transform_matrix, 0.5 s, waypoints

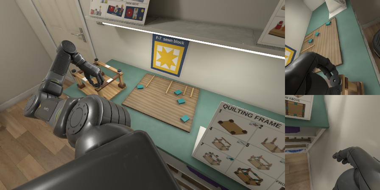R 277 -376 204, -25 4 -97, 95 -16 -26, 96, tips 15 -12 123, 21 106 124, 4 106 125, -13 107 122, -28 104 102. L 30 664 168, 0 0 -100, -79 61 0, 19, tips 18 -30 124, 24 -65 125, 6 -63 125, -10 -43 56, -22 -42 51. Base. Head 62 46. Camera 27 72 618, 33 61 -72, 88 -47 0
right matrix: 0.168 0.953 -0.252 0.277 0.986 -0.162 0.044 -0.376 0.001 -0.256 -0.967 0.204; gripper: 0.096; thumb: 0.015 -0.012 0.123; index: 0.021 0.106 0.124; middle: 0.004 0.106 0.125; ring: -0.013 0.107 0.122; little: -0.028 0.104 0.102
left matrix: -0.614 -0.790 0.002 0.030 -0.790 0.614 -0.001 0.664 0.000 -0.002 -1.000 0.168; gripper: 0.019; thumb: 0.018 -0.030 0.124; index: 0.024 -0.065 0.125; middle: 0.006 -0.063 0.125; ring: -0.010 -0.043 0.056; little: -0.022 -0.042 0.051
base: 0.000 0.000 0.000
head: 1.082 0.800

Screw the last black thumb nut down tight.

right matrix: 0.168 0.953 -0.252 0.277 0.986 -0.163 0.042 -0.376 -0.001 -0.255 -0.967 0.204
left matrix: -0.056 -0.998 0.001 0.030 -0.998 0.056 -0.001 0.664 0.001 -0.001 -1.000 0.168; gripper: 0.026; thumb: 0.019 -0.026 0.124; index: 0.024 -0.068 0.125; middle: 0.005 -0.068 0.125; ring: -0.010 -0.041 0.056; little: -0.021 -0.040 0.052
base: 0.000 0.001 0.000
